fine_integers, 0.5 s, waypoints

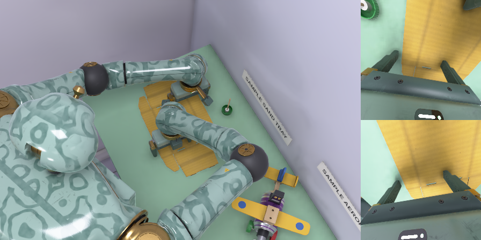R 380 -32 13, 2 -1 -100, 90 -43 2, 110. L 534 30 15, -2 1 -100, -90 43 2, 110. Base. Camera -59 -370 1383, 35 25 -90, 64 -77 3
37964,-3188,1349,26383,16688,203,10971,53392,2974,1513,16693,-26518,-299,11000,0,0,0

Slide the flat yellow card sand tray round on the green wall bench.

37981,-3180,380,26417,16524,283,11000,53412,2946,774,16643,-26493,-303,11000,10,-19,6
